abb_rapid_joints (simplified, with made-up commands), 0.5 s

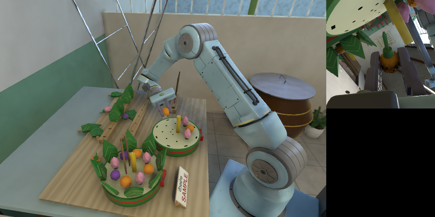R joints 18 48 5 90 -37 140 -18, 461 -51 116, -79 51 -35, -61 -71 34, 23. Torso joints 441. Base. Camera 121 448 547, 47 -68 -56, -82 -57 1
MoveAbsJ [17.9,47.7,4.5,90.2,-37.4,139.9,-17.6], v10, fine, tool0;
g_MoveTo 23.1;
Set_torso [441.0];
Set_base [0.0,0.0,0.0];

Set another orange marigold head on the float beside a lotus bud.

MoveAbsJ [31.3,54.3,19.0,92.0,-50.5,150.7,-39.8], v150, fine, tool0;
g_MoveTo 19.0;
Set_base [0.0,-0.1,0.0];
